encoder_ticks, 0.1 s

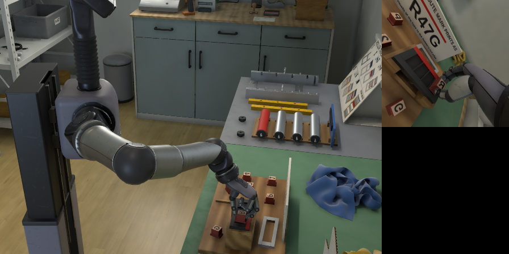R joints 117 61 52 121 58 68 -104, 482 -212 121, -9 -12 -99, 98 -20 -7, 20, tips 13 23 104, 20 56 105, 6 56 105, -9 36 47. Torso joints 767. Base. Camera 329 -1302 951, 1 89 -46, 100 -1 0
3380,2742,2638,3420,2710,2819,865,20,13,23,104,20,56,105,6,56,105,-9,36,47,767,0,0,2048

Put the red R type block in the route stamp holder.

3376,2784,2634,3447,2658,2783,894,6,14,31,102,20,53,104,5,52,104,-9,36,47,767,0,0,2048
